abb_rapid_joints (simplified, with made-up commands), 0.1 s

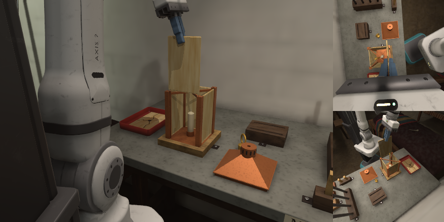R joints 9 4 92 -19 89 -73, 464 -137 1078, -14 -31 -94, -91 41 0, 3. Torso joints 323. Camera -267 -188 1137, 92 12 -36, 13 -99 -1
MoveAbsJ [8.9,4.4,91.6,-19.2,89.5,-73.4], v10, fine, tool0;
g_MoveTo 3.2;
Set_torso [322.9];

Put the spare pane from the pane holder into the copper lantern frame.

MoveAbsJ [8.9,4.5,93.0,-19.3,88.1,-72.9], v60, fine, tool0;
g_MoveTo 0.1;
